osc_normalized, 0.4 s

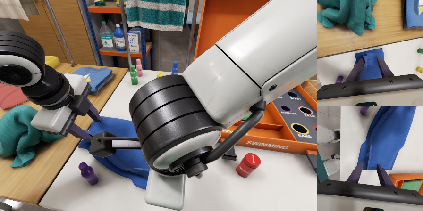R 301 -44 838, 26 -7 -96, 93 -25 27, 52. L 443 161 838, 27 -7 -96, 92 -26 28, 52. Base. Head -5 42. Camera 153 -7 1179, 74 -7 -67, -9 -100 0

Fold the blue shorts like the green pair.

[-0.022, 0.005, 0.004, 0.002, 0.021, 0.000, 0.19, -0.021, 0.008, 0.003, 0.001, 0.014, 0.000, 0.18, 0.000, 0.000, 0.000, 0.000, 0.000]
